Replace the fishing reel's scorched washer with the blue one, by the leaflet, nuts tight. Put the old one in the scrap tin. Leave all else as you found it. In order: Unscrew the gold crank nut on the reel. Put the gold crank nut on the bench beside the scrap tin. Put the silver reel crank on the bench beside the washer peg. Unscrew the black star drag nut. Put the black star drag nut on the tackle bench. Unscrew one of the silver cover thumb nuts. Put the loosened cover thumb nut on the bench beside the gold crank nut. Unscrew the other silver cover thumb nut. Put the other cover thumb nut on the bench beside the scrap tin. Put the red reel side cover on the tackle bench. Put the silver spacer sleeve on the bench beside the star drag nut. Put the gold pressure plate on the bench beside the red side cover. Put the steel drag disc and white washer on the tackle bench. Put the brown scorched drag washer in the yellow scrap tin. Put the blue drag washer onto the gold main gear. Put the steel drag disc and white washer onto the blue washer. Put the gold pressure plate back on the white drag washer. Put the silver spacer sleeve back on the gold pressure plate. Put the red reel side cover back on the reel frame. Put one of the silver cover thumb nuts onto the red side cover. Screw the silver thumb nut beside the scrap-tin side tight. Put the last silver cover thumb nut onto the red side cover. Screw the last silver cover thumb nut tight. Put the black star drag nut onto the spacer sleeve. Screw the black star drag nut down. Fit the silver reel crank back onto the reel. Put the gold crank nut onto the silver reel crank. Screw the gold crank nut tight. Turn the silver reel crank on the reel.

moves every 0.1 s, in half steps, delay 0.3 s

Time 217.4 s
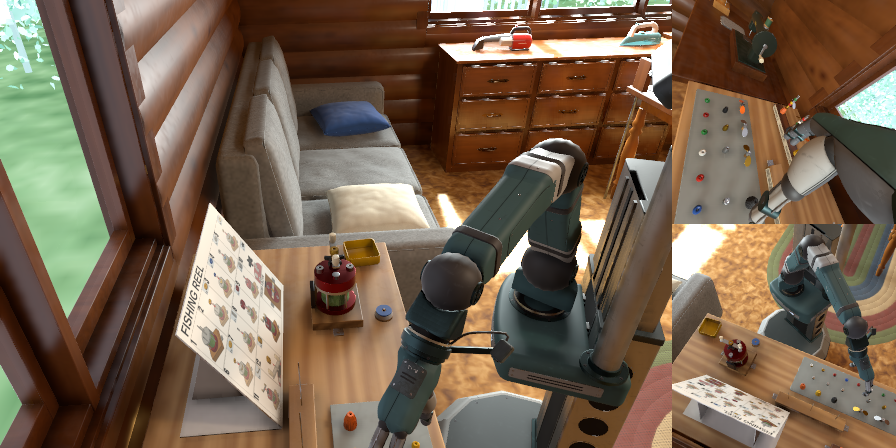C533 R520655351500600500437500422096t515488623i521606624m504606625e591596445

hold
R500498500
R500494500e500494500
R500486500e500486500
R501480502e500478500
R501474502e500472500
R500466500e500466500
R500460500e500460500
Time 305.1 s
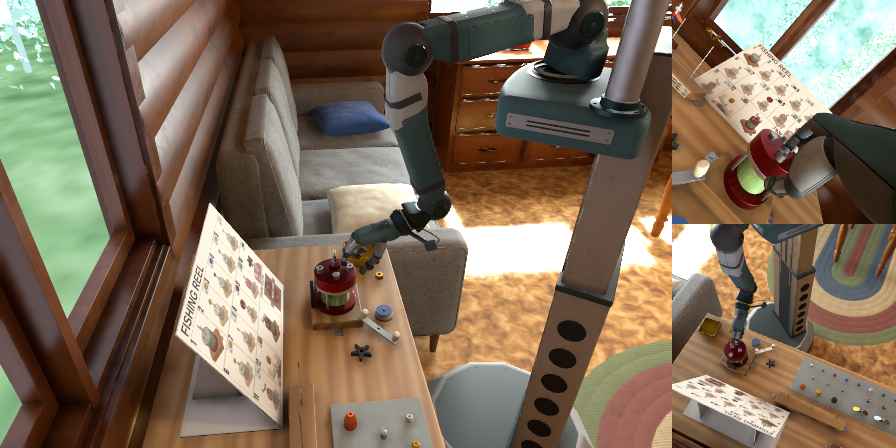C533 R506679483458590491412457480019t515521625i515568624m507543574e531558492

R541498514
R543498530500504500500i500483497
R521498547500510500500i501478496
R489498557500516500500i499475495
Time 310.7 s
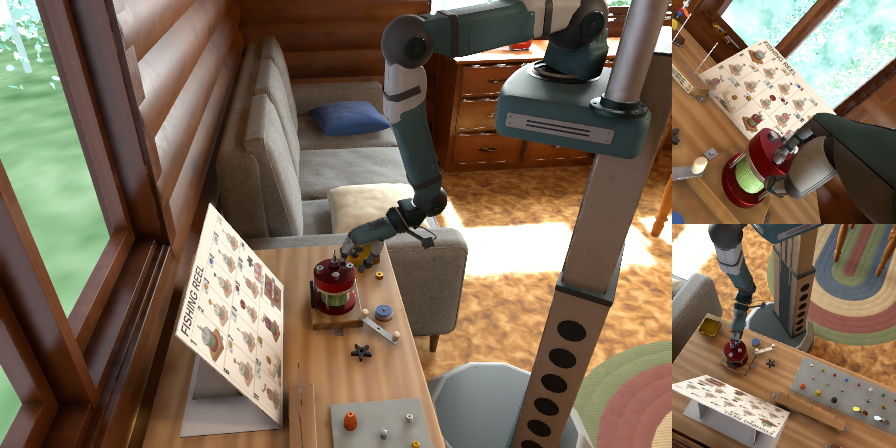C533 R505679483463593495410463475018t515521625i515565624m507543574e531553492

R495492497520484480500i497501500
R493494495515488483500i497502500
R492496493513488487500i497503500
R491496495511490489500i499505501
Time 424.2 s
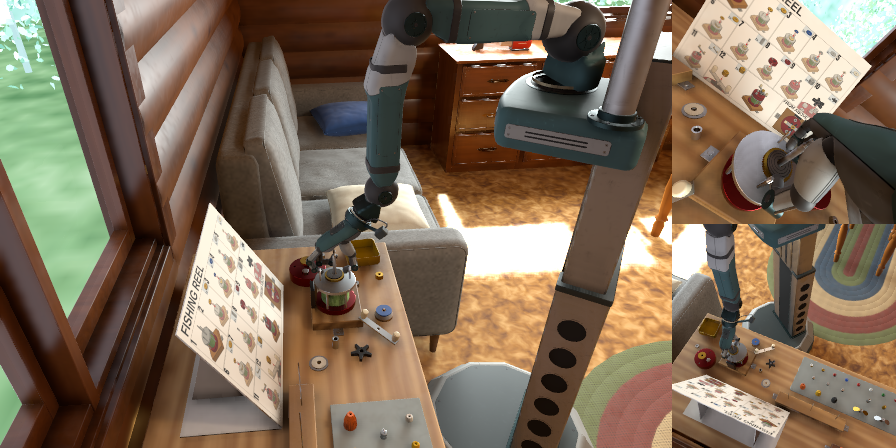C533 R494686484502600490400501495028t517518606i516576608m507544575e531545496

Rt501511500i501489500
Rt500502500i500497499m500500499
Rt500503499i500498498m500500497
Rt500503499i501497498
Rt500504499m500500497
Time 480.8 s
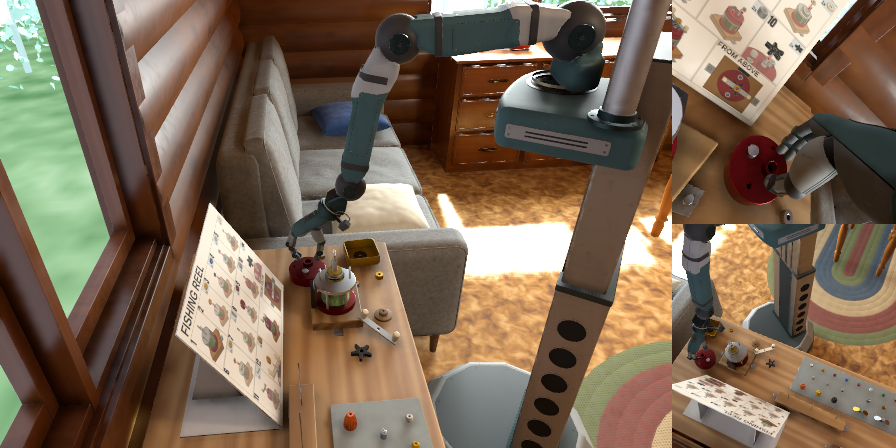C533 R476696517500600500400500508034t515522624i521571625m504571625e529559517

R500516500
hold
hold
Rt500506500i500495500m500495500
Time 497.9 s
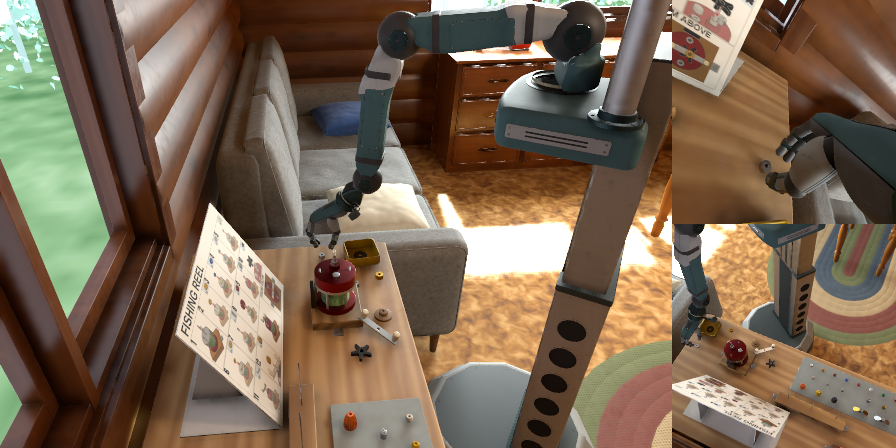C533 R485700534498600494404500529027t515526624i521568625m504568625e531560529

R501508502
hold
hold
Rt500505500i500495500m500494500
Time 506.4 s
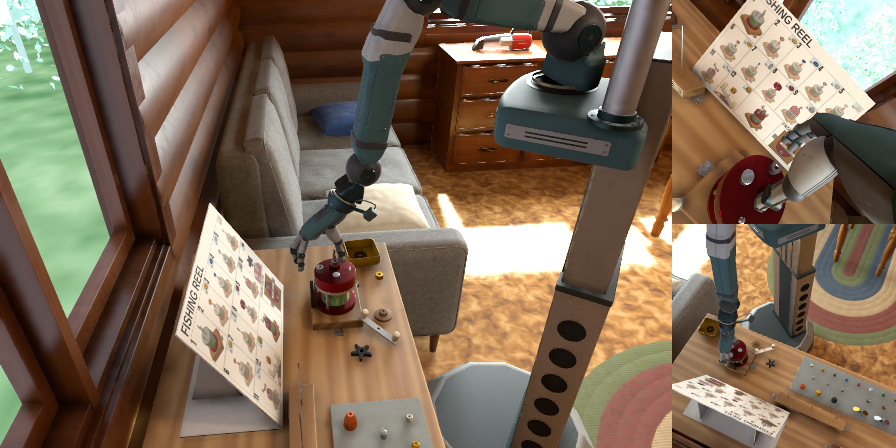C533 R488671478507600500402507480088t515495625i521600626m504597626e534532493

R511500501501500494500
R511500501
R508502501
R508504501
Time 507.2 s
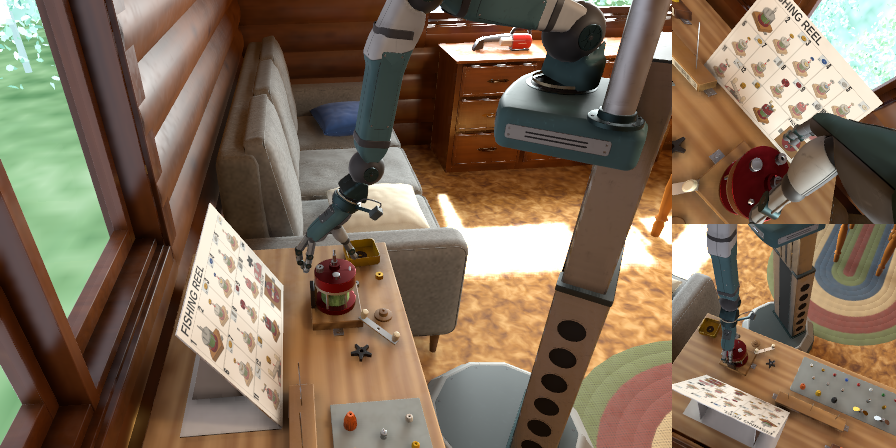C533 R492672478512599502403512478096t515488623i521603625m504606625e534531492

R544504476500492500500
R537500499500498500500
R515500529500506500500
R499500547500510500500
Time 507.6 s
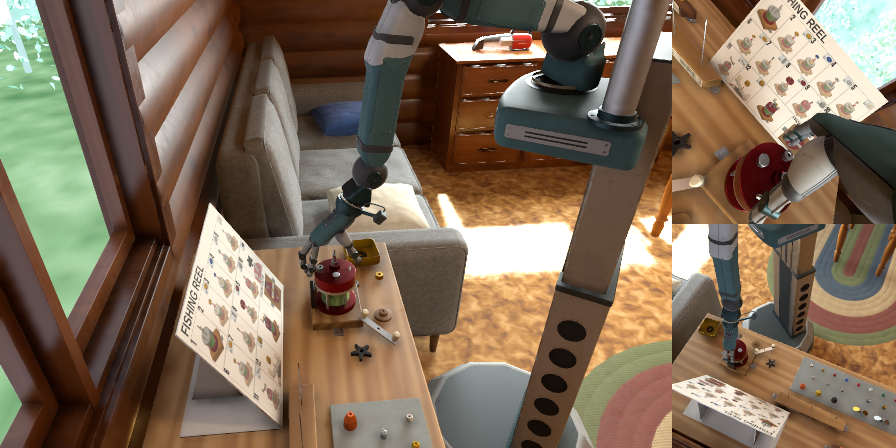C533 R495674477512599503404512476096t515488623i521603625m504606625e534532491

R495502552500512500500
R498502555499514498500m497494501
R493500553500512497500i496501500
R471502515500504497500m500499500
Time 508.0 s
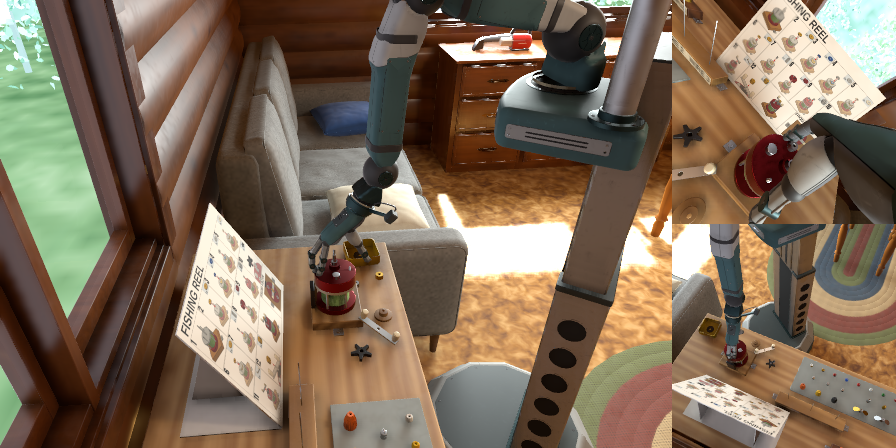C533 R499674480511599503403512478096t515488623i521603625m506611624e534531492

R454502465500492500500i496496501
R490500432500484500500i499499500m501501500
R542498437500484500500
R548498480500494500500
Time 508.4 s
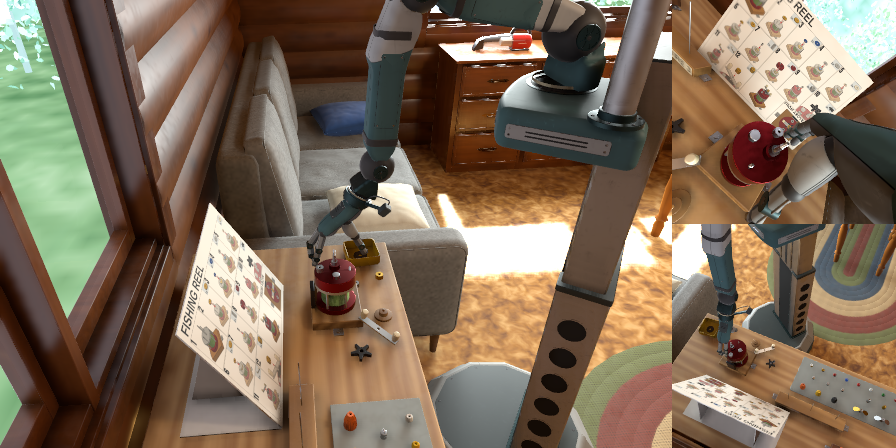C533 R496674487512599502402512483096t515488623i522606624m503606625e533532497

R521498524500504500500
R500500546500510500500
R495502549500512500500
R498502555500514500500m497494501
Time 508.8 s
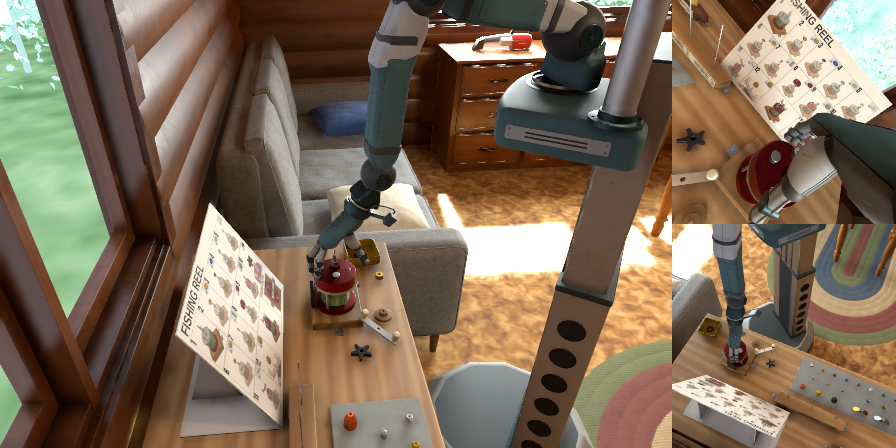C533 R499674476512599503404512475096t515488623i521605624m504606625e535532490

R494500551500512500500m498496501
R470502511499504498500i496493503m499499500
R450500458500492500500
R490500429502484499500i500499500
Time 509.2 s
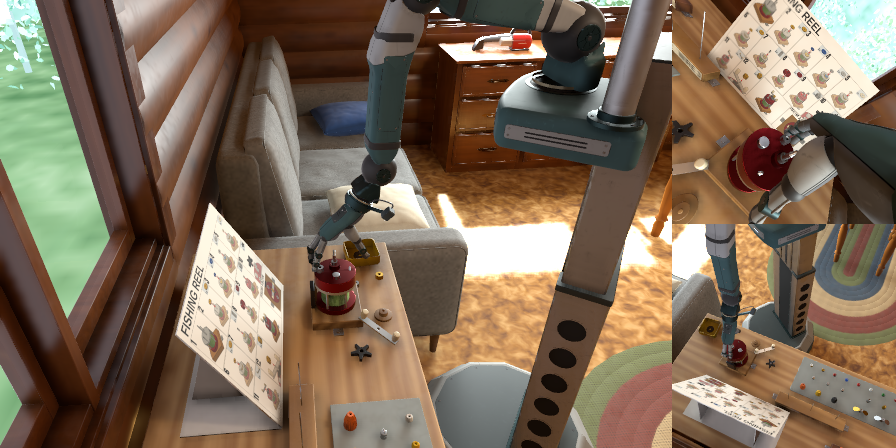C533 R498674484511599502402511481096t515488623i524612622m505607625e533531495

R545498437500484500500i501500500m501500500
R549498482498494501500
R521498524500504500500
R499502544500510500500i500503499
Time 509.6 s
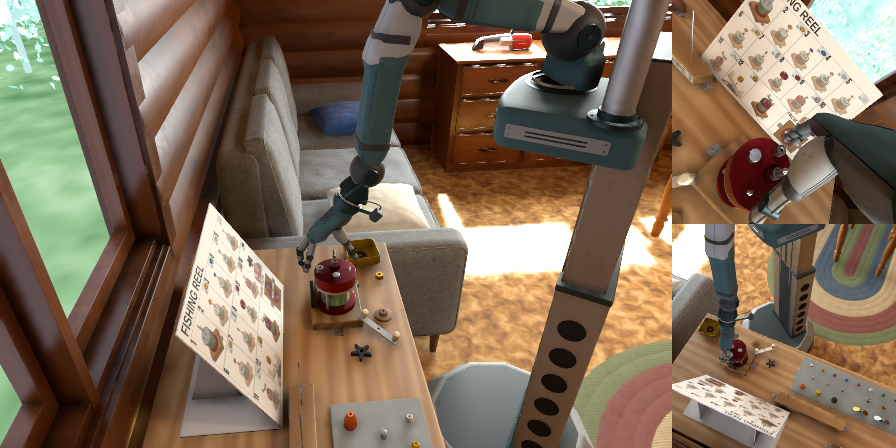C533 R493674480512599503403513478096t515488623i520605625m503606625e534533493

R497502551500512500500
R498502555499514498500m497494501
R494500551500512497500m498496501
R470502511500502497500i495493502m499500500
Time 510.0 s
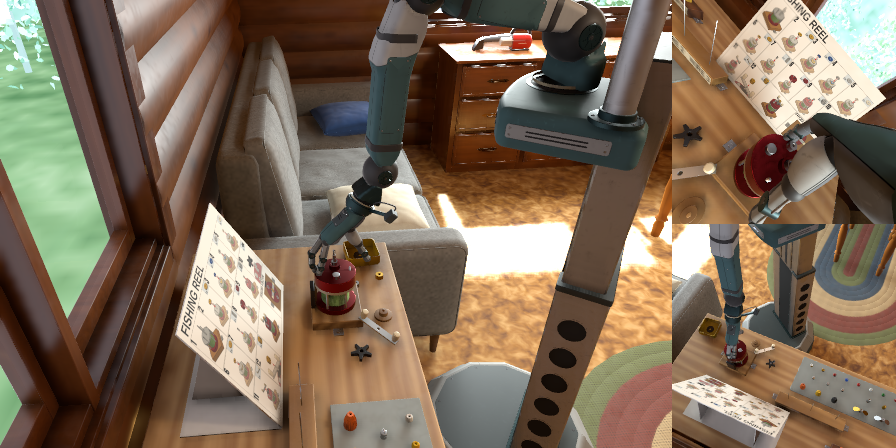C533 R499674480511599503403512478096t515488623i521604625m507611624e534531492

R450500458500492500500m500501500
R491500431500484500500i500501500
R545500437500484500500i501504499
R549498482498494501500
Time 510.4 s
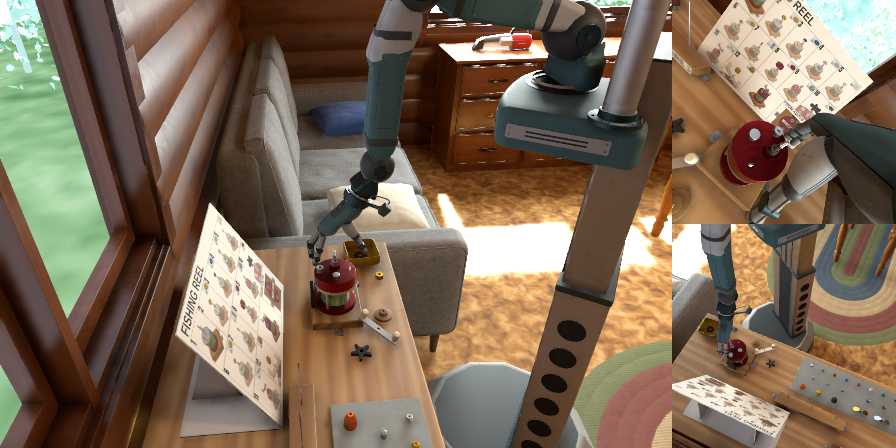C533 R496674487512599502402512483096t515488623i521605624m503605625e533532497

R521498524498504501500
R499500544500510500500
R497502551500512497500
R498502555499514498500m498494501
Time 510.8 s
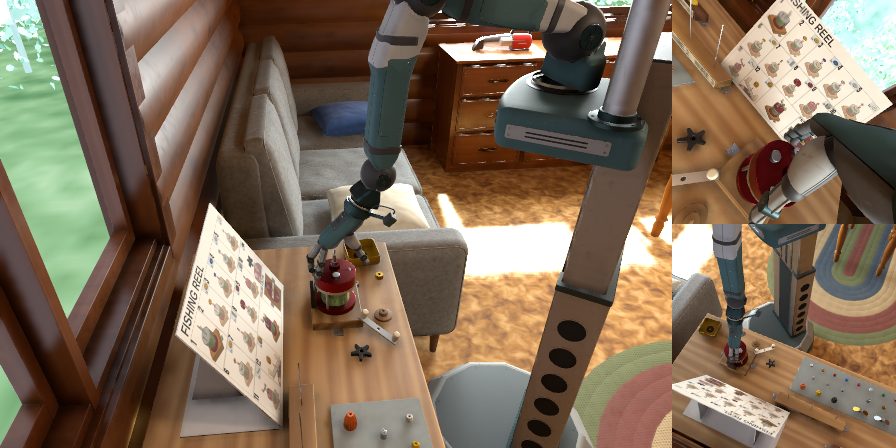C533 R499674477512599503404512475096t515488623i521605624m504606625e535532490

R494500551500512500500
R471502508500502500500i496493503m500499500
R451500457500492500500i499497501
R490500429502484499500m500501500
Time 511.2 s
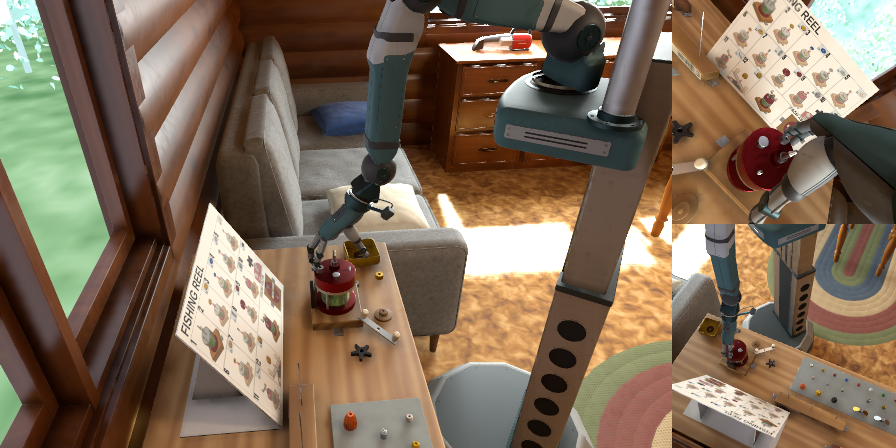C533 R498674485512599502402512482096t515488623i524612622m504607625e533531495

R543500438502484499500
R548498480500492500500i501502499
R521498524498504501500
R500500546498512501500
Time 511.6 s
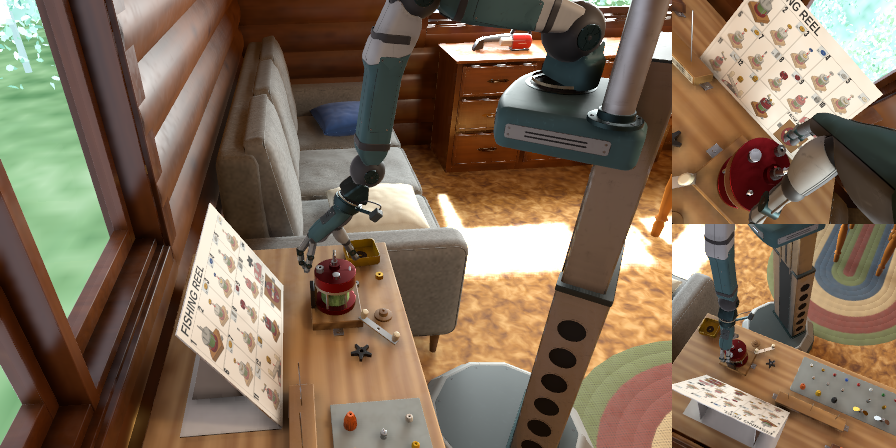C533 R493674480512599503403512478096t515488623i521603625m504606625e534533493

R497502551500512500500
R499502554500512497500m498494501
R492500552500512497500i496503499m499495501
R468502517499506498500i492499501m500499501
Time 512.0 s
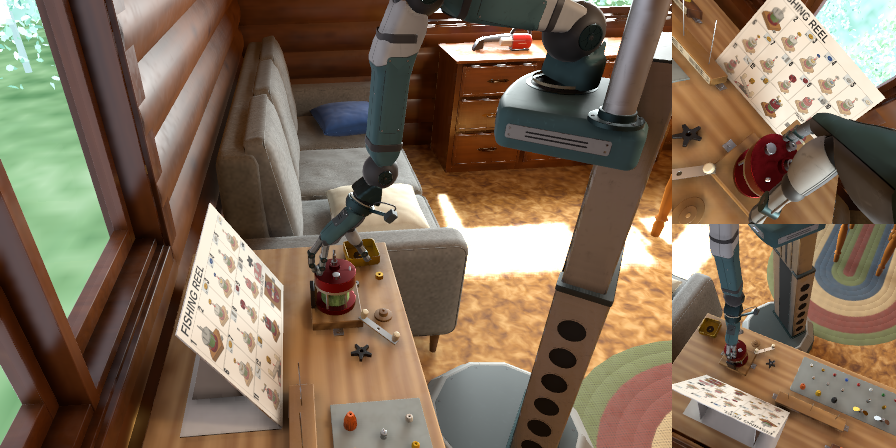C533 R499674479511599503403512477096t515488623i521602626m506611624e534531492

R454504470500494500500i493495502
R491500436500486500500m500501500
R542498434500484500500i499499500
R549498459500488500500i501500500
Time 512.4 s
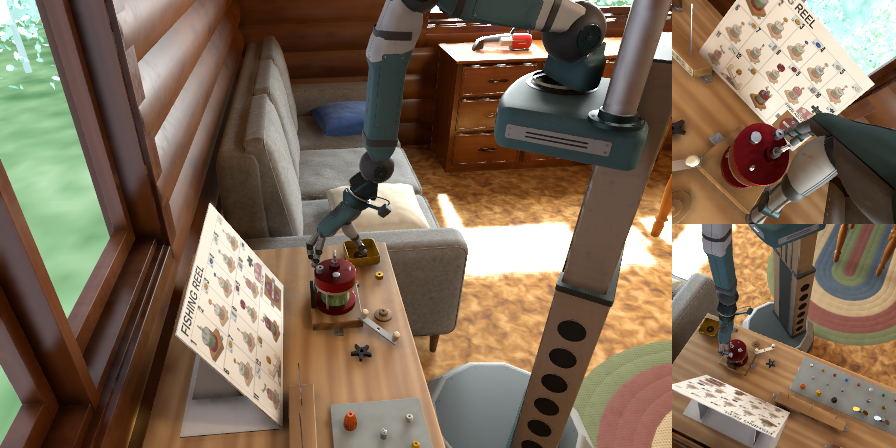C533 R496674486512599502402512483096t515488623i523607624m504605626e533532496

hold
hold
hold
R502500499
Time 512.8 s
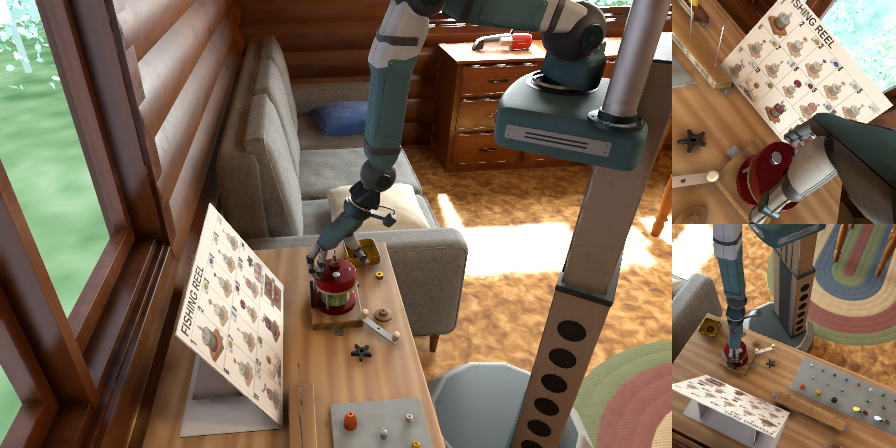C533 R499674475512599503404512474096t515488623i520603625m504606626e535532489

hold
R501500512500502500500
R498500530500508500500
R497500545500510500500
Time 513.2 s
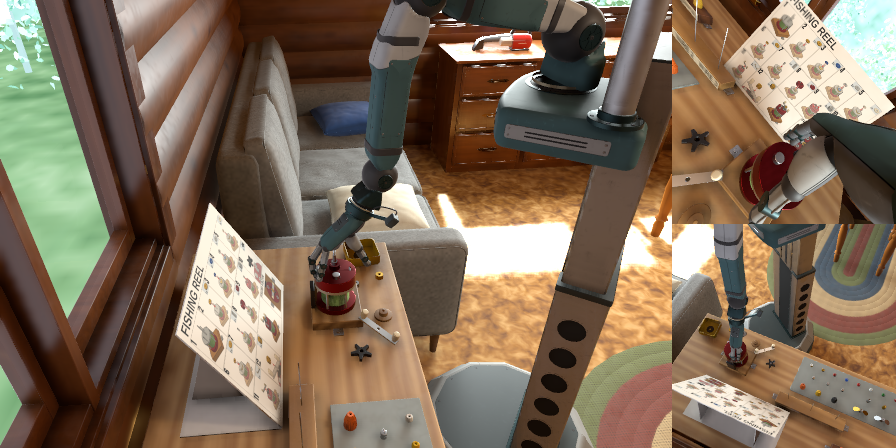C533 R499674474512599503404512473096t515488623i521604625m504606626e535532488

R497500551500512500500
R499500554500512500500
R499500557500514500500m498494501
R481502535500508500500m500498500
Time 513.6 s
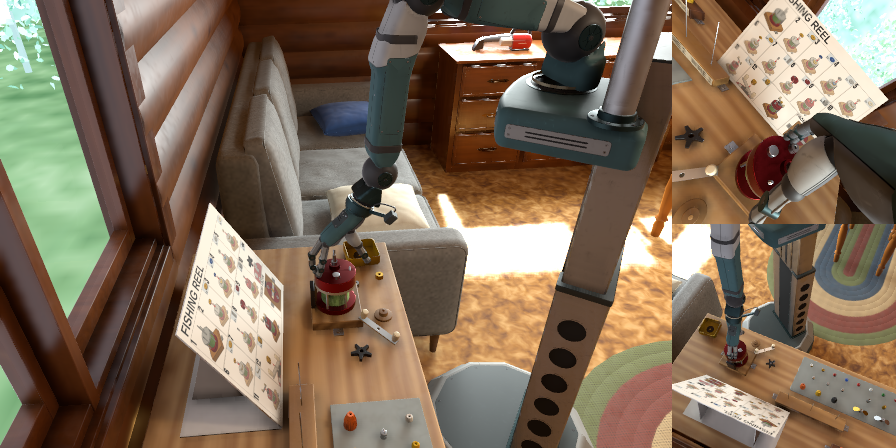C533 R499674479512599503403512477096t515488623i521604625m506610625e534531491

R456502483500498497500i496494502
R467500442502488499500i499500500
R521498430500482500500i500502499m500501500
R551500458
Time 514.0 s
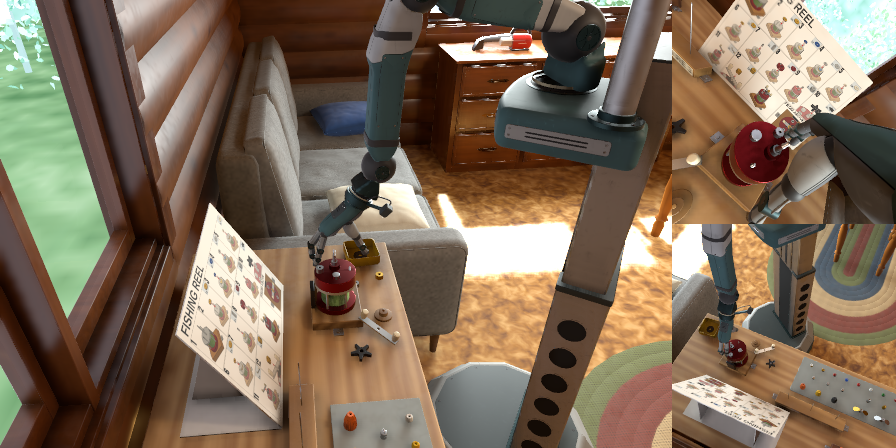C533 R497674487512599502402512484096t515488623i522606624m504606625e533532497

R535498503498498501500
R510500535500508500500
R499500547500512500500
R498502552500512500500m498495501
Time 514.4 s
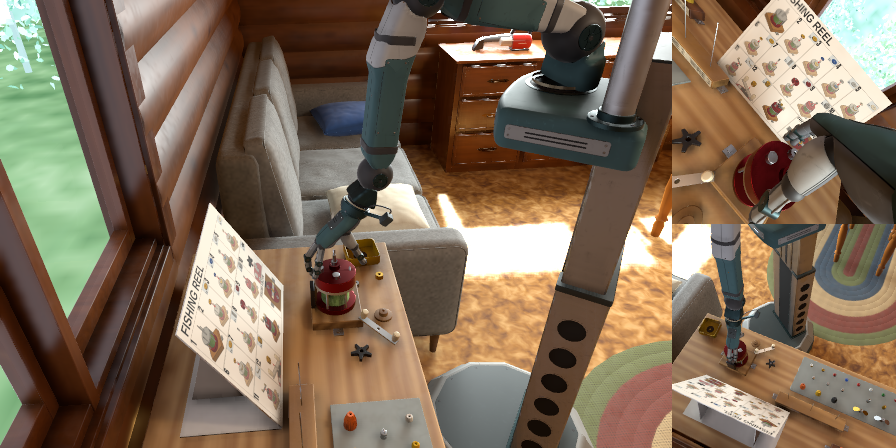C533 R498674476512599503404512475096t515488623i521602625m504606625e535532490

R497500558500514500500i498504499m498494501
R481500538499510498500i495501500
R455502492500500497500i493495502m501500500
R465500451502490499500m501501500
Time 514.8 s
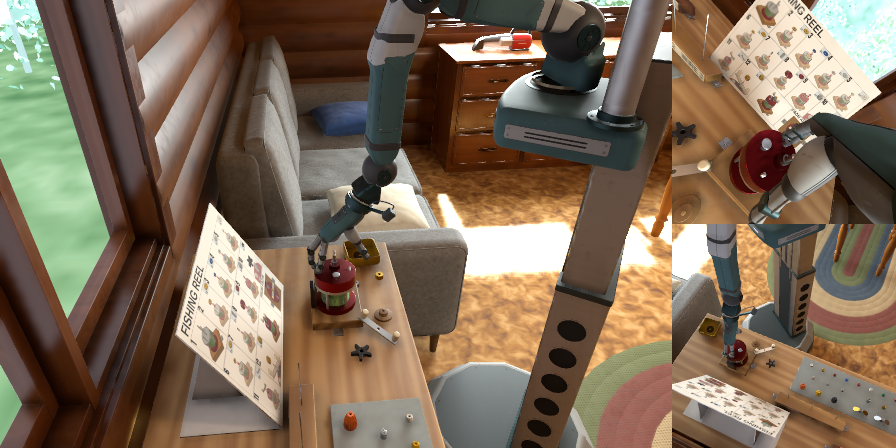C533 R498674482511599502403511480096t515488623i527606624m504608625e534531494

R518500442502486499500i499499500
R548500467500490500500
R531498507498500501500
R505498529498506501500
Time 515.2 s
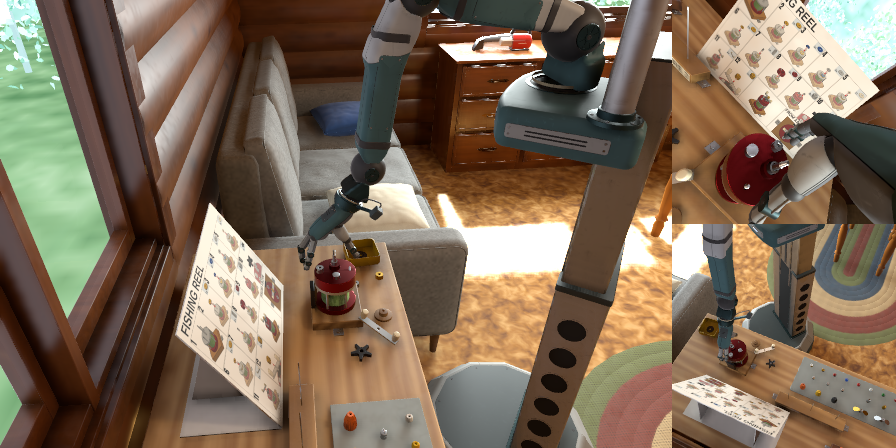C533 R492674482512599502403512480096t515488623i521606624m504606625e533533494

R496502536500508500500
R498502537500508500500m498496501
R500500543500510500500i497504499
R492502529
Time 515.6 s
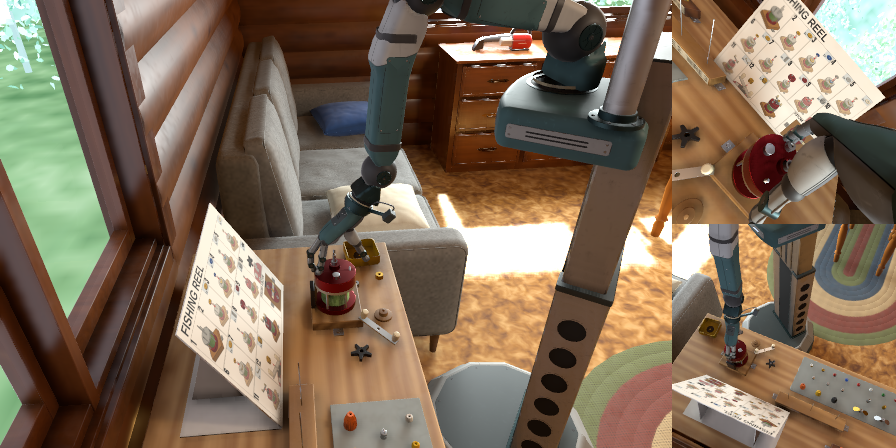C533 R498674480512599502403512478096t515488623i521602626m506610625e534532492

R477502493500498497500i495498501
R484500460502492499500i499499501
R515500448500488500500
R529500469500492500500i501499500m500501500
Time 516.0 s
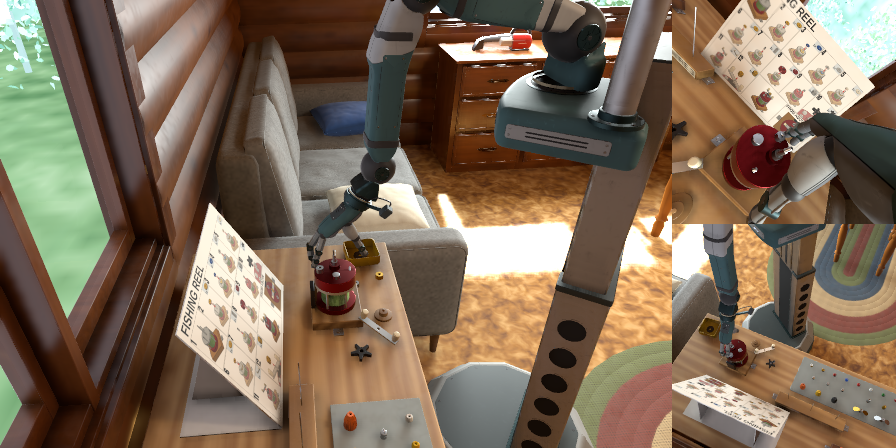C533 R497674486511599502402511483096t515488623i521607624m504606626e533532496

R518498504500500500500
R501498527500506500500
R496500536500508500500m500497500
R498500537500510500500m500496500
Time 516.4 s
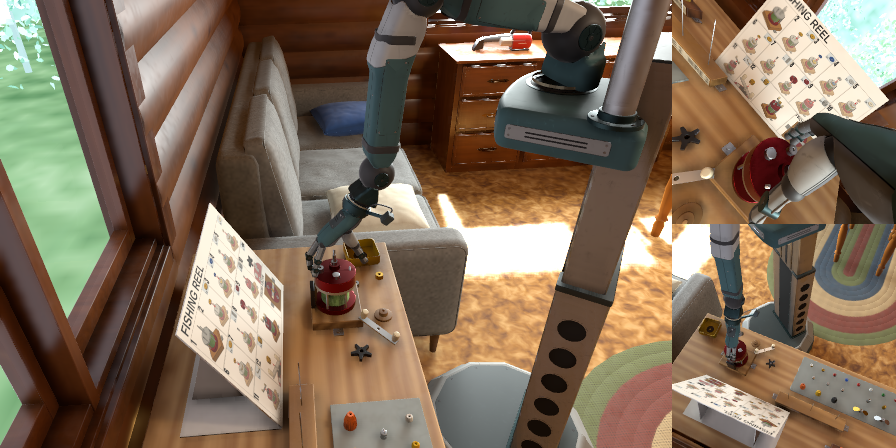C533 R498674478512599503404512476096t515488623i520606624m504606626e534532491

R500500538500510500500
R493500521500504500500i498496502
R476502486500496500500i499495502m500501500
R481500456500490500500i500499501
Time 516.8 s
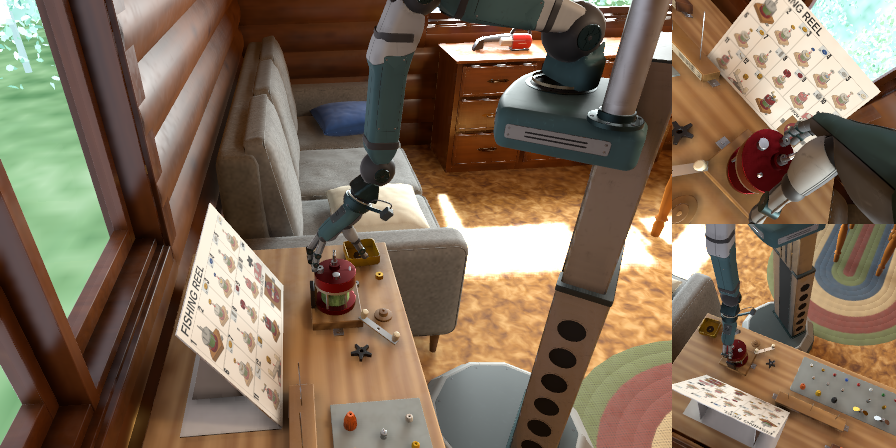C533 R498674483512599502403512481096t515488623i523609623m504606625e534531495

R515500448500488500500
R531498468500492500500
R518498504500500500500
R499500528500506500500
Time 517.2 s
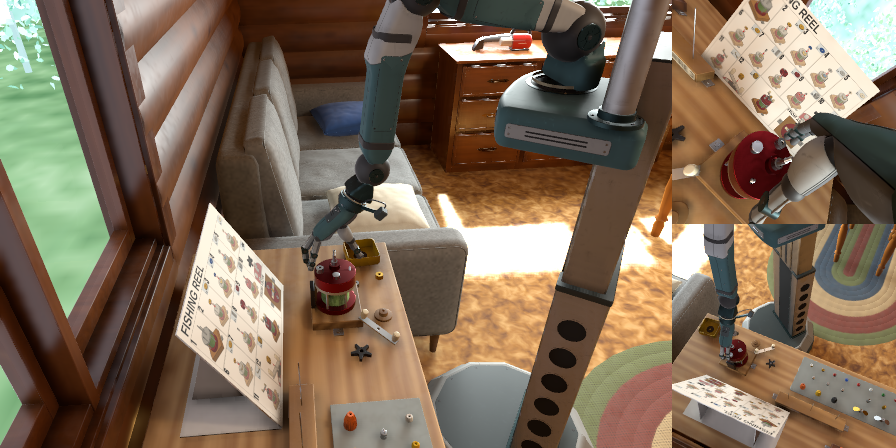C533 R495674482512599502403512480096t515488623i521605624m504606625e533532494

R496502536500510500500m499497500
R498500537500510500500m499496501
R501500540500510500500i498500500
R493502523502504499500i496498501m500500501
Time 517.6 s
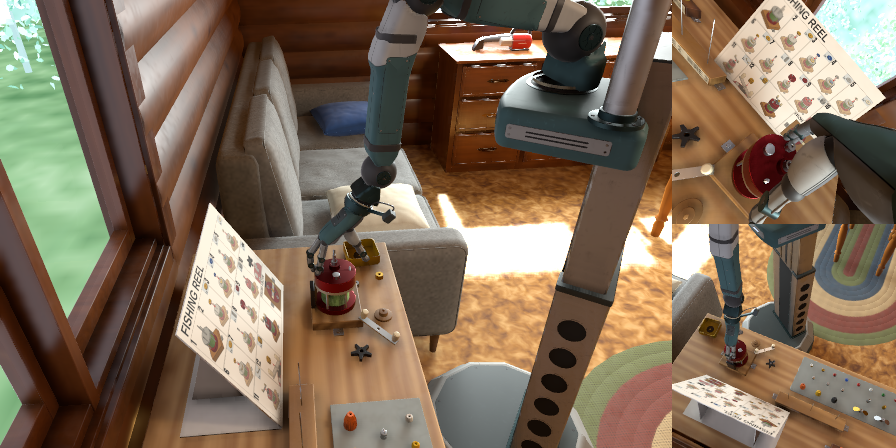C533 R498674480512599503403512478096t515488623i521604625m505609625e534532492

R477502487500496497500i497497501m500501500
R471500467500494500500i500499500
R483498475i501500500
hold
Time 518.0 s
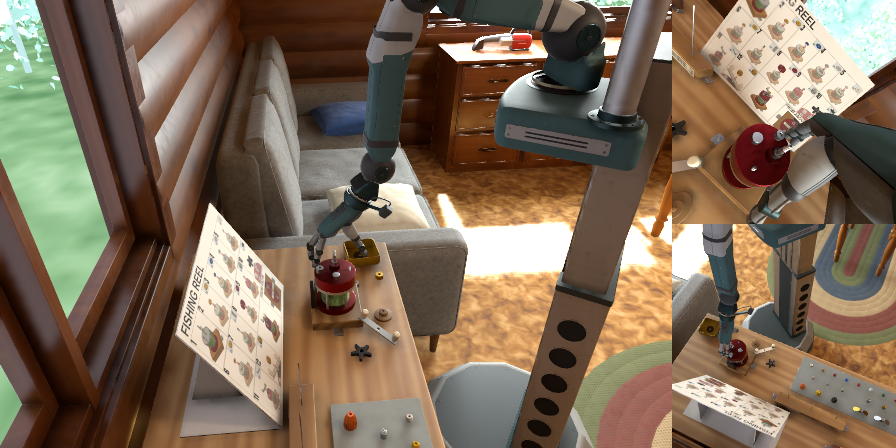C533 R497674486512599502402512483096t515488623i521606624m504606626e533532496

R500498503500500500500
hold
R500500497
R513500487500496500500
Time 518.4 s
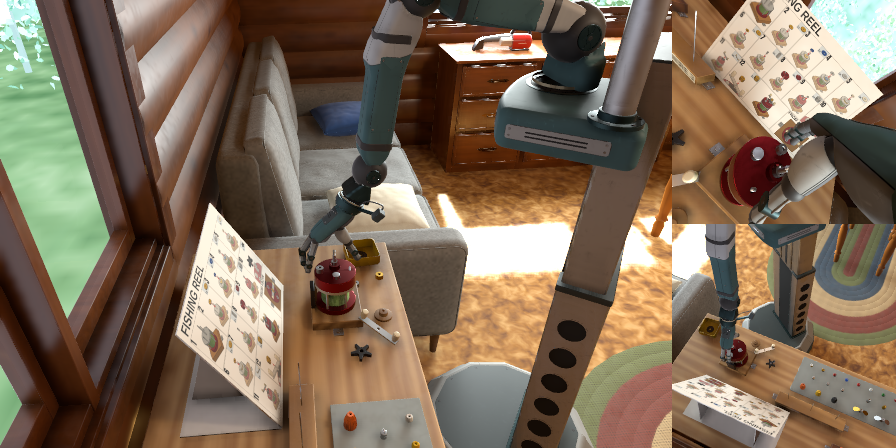C533 R493674481512599502403512480096t515488623i521606624m504607625e533532494

R533500471500492500500
R536500477500492500500
R515500503500500500500
R499500528500506500500
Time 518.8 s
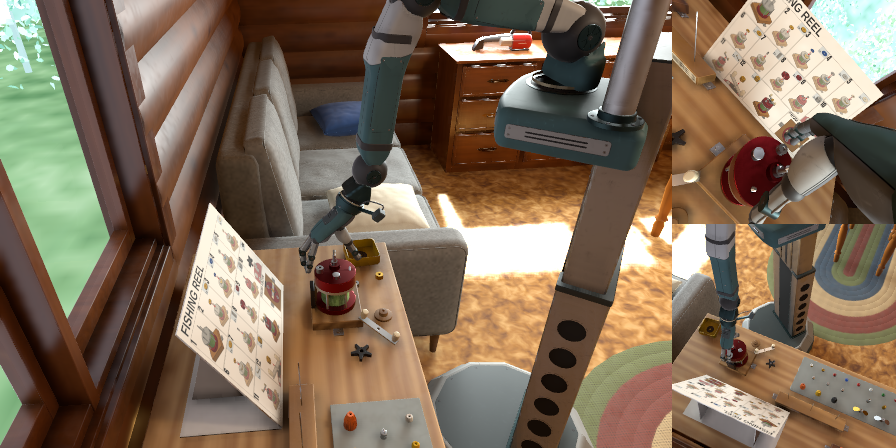C533 R494674481512599503403512479096t515488623i521606624m504607625e534532493

R497500538500510500500m499498500
R500500538500510500500m499497500
R501500537500508500500m500498500
R492502519i497495502
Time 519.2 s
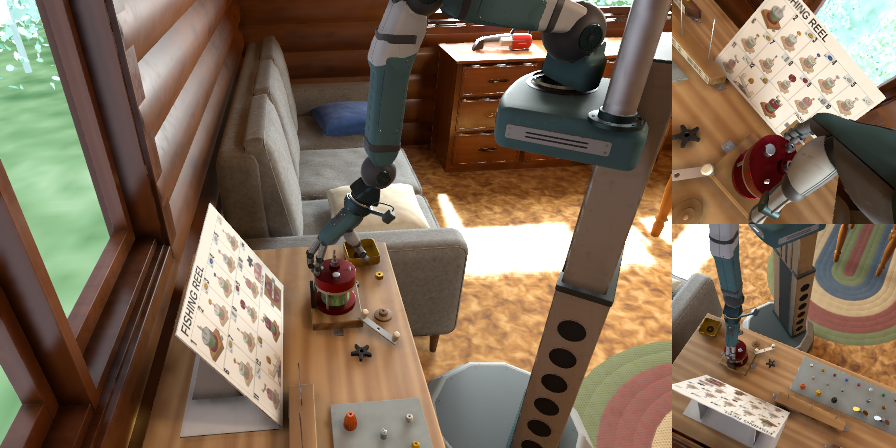C533 R498674480512599503403512478096t515488623i521606624m505609625e534532492

R475502484500496500500i498495502
R481500456500490500500m500501500
R513498449500488500500i501500500
R529498469500492500500i501501500
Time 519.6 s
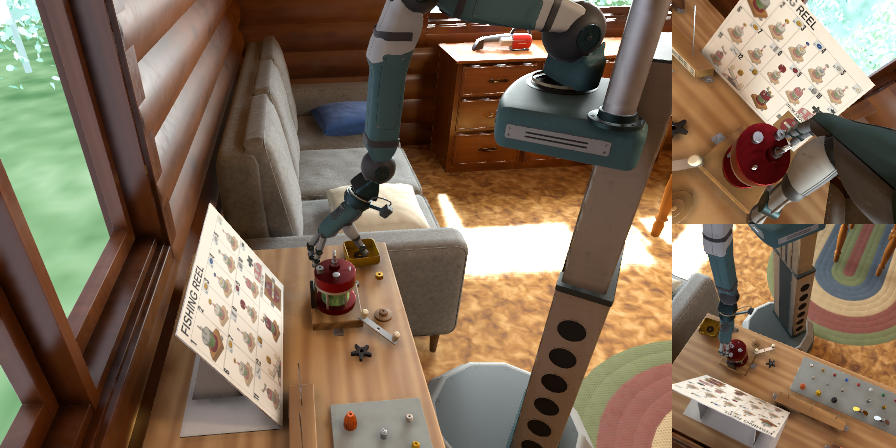C533 R497674486512599502402512483096t515488623i521607624m504606625e533532496

R518498504500500500500
R501500527500506500500
R497502535500508500500m500497501
R498500537500510500500
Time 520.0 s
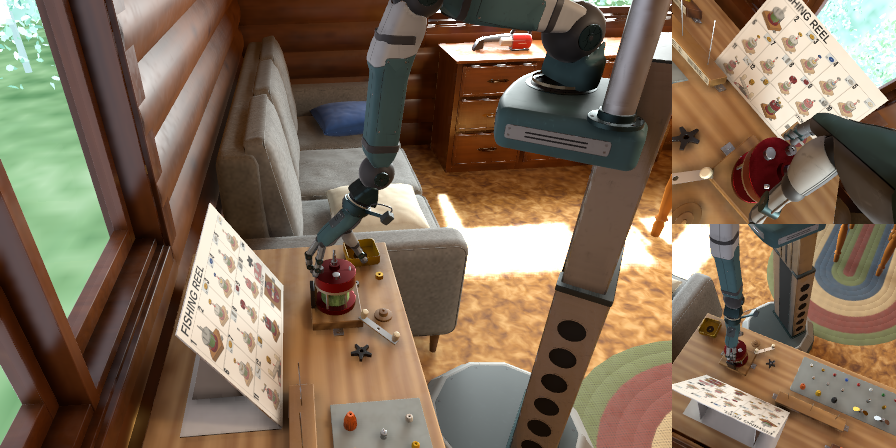C533 R498674478512599503404512476096t515488623i521605625m504607625e534532491

R500500538500510500500
R493494526i496496501
R479484499502500499500i498495502
R478466472500494503500i499499501
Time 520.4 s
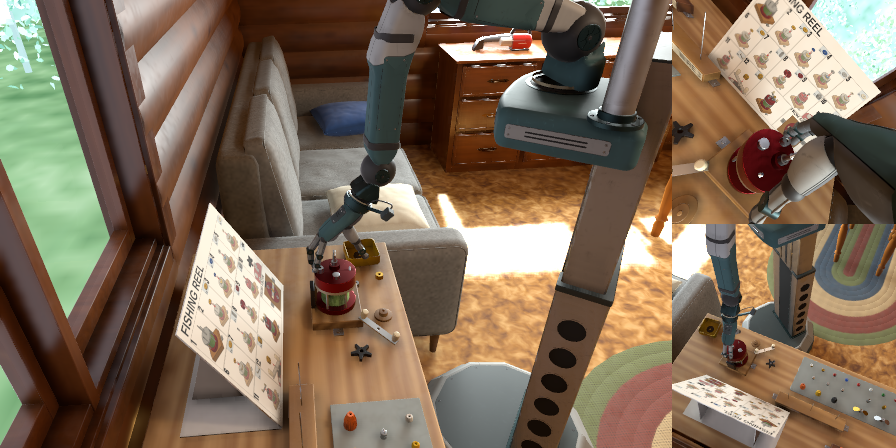C533 R498674483511599502403512481096t515488623i525609623m504606625e534532494

R498450461499492508500
R511452469497492510500i501500500
R510474484
hold
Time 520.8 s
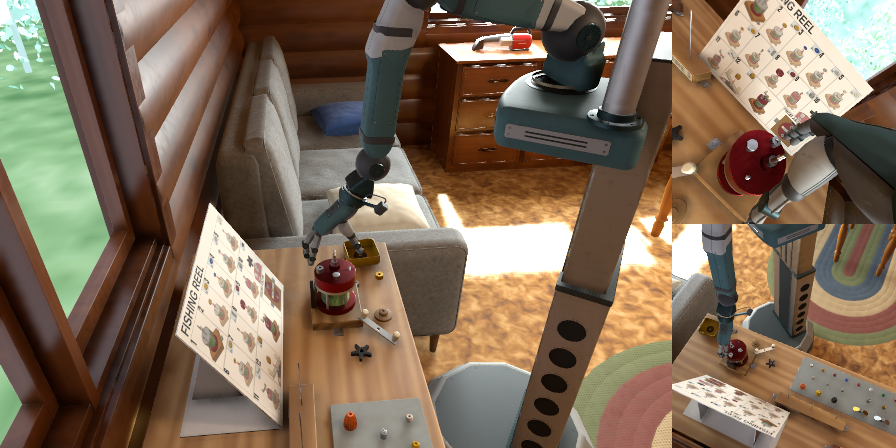C533 R495671484511599502402511481096t515488623i521605624m504606626e534529495

Ri500502499
hold
Rm500499500
R501498502i498504499m500483499
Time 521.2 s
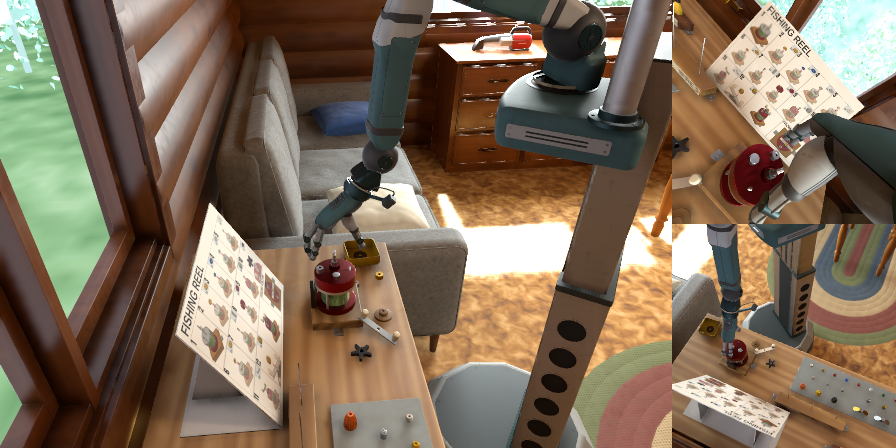C533 R496665480507600501403507478096t515488623i521604625m504606626e537524493

Ri496504498m500455486
Ri495503499m501445462
Rm502462456
Rm502484470
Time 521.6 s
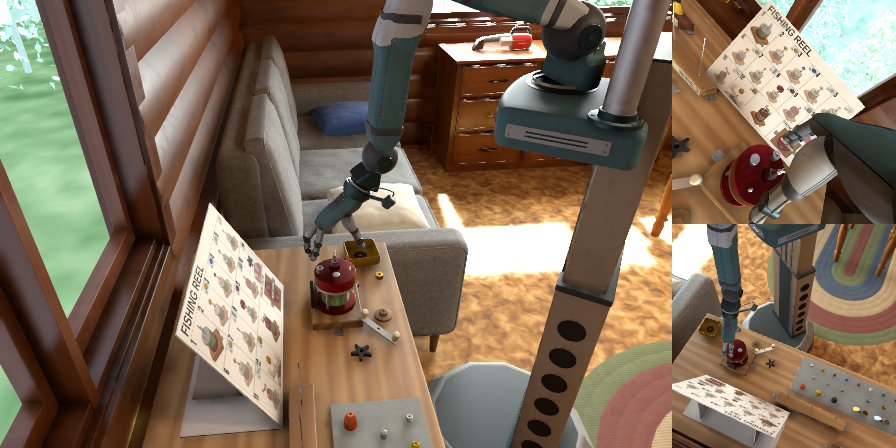C533 R496665480507600501403507478096t515488623i521603625m504601626e537524493

Ri499500500m501496489
Rm500498493
hold
R500494500t500511502i500488502
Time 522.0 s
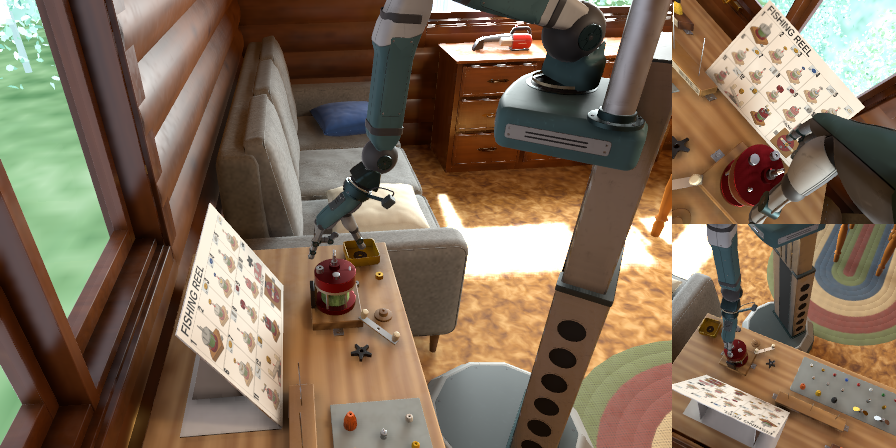C533 R496664480507600502403507478072t515488623i516606624m506545581e537524493

R500482500m500500499
R502472506t500513501i500486501
R505468513501500502500t500510500i500489500
R513480530502502503500t500508499i500489499
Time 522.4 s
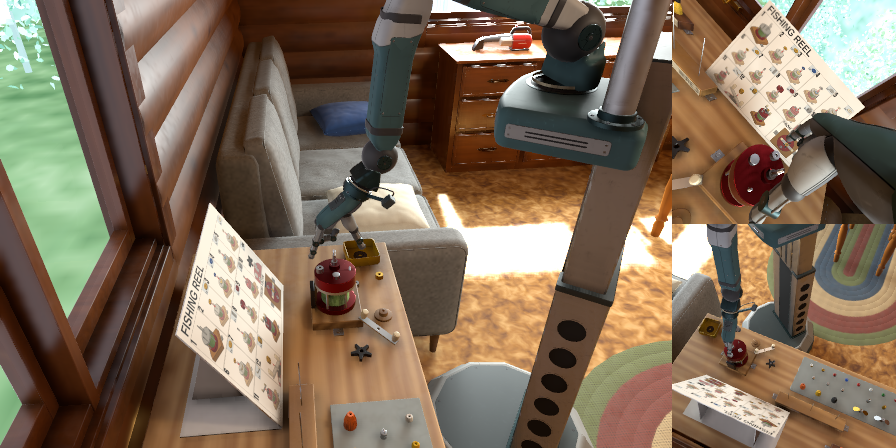C533 R496664480507600502403507478067t515491624i515602625m506543575e537523493

R521498550502506506500t500509499i500490499
R533516571504508505500t500510500i500488500
R539526586505510506500t500511500i500488500
R539540586506510508500t500510500i500489500
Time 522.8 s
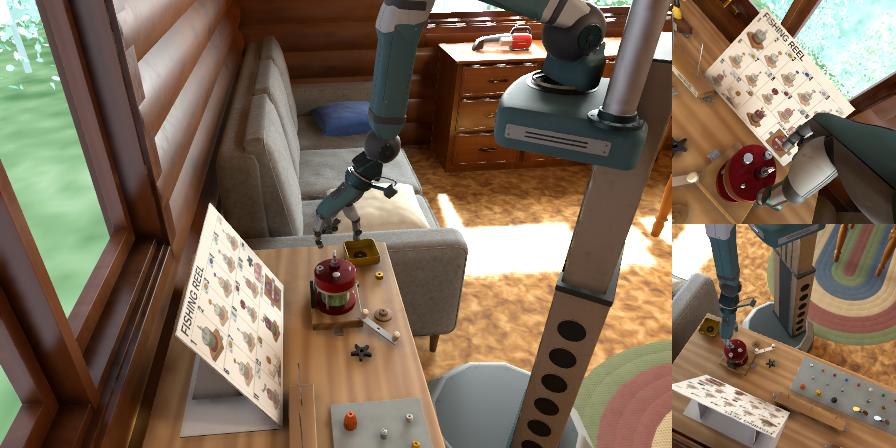C533 R497659483506600502403506478043t515506625i515585625m506543575e539518495

R532556574505510506500t500509500i500496500
R522576554504508505500t500501500i499500500
R513592533t501511498i501487497m500500498
R509602518t500504500i500498500m500501500
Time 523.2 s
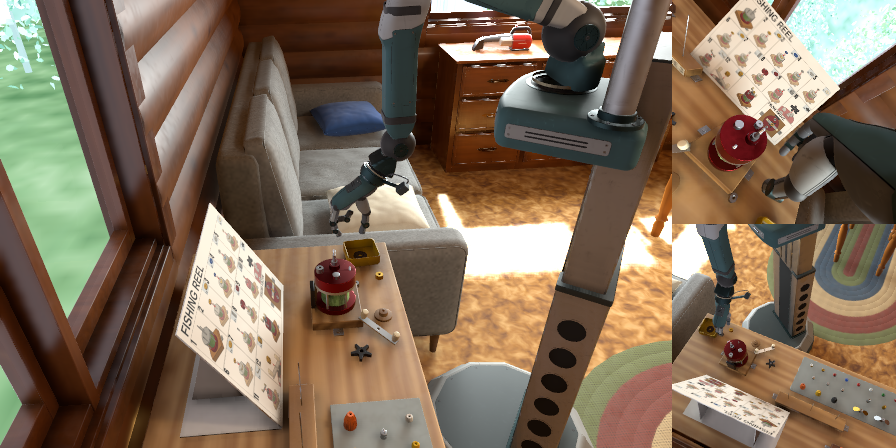C533 R504664498501600505401502485024t515518624i515570625m506543574e535523504

R505604509501500502500t500502500i500499500
R501590504t501517496i502486496m500500499
R500568503500500500500t499500500i500501500m500500501
R500542500t499496501i499506502m500500501
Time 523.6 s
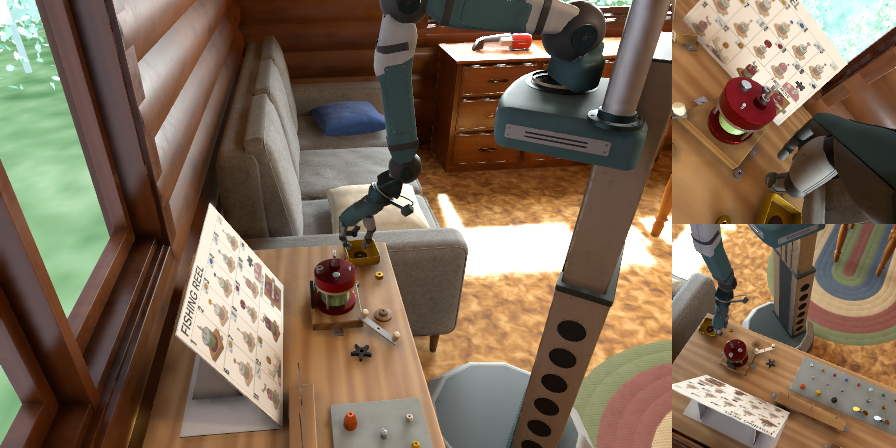C533 R508682506500600507401500489011t516527624i516563624m506543573e530541509

R500518500m500500501
Ri499504501
hold
hold
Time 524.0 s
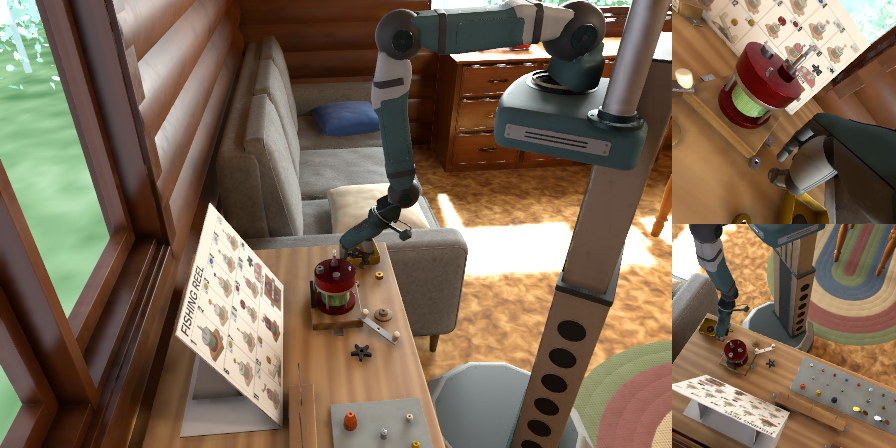C533 R508697506500600507401500489009t515530624i516563625m506544574e529556509

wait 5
R497510487494504499500
R496520478490508500500
R497528480
R499532488496502501500
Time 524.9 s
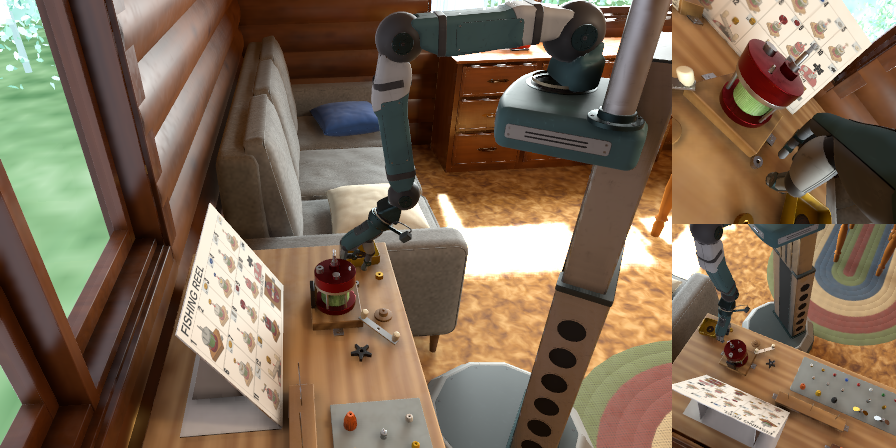C533 R508698506499600507401500489015t515526624i515567626m506544575e529557509

R501532494
R500526500
R500516500
hold
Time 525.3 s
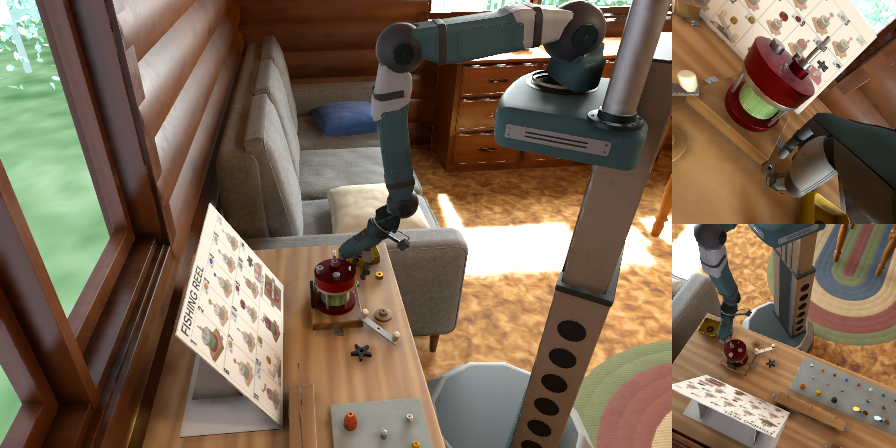C533 R507703503500600503400500493015t515526624i515567626m506544575e529562507

hold
Rt501501500
Rt501506500i500495500
hold
